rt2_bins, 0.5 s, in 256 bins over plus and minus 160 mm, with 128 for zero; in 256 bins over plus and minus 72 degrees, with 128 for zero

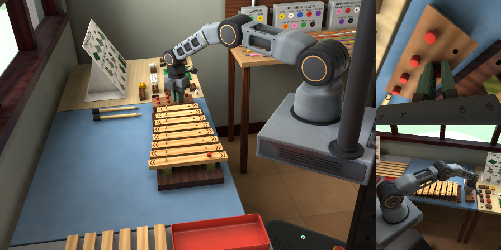R 657 -134 52, 0 0 -100, -100 10 0, 12. Base. Camera -151 1102 805, 45 -73 -52, -86 -50 -5

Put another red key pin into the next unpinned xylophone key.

0 122 133 176 128 128 128 254 128 128 128
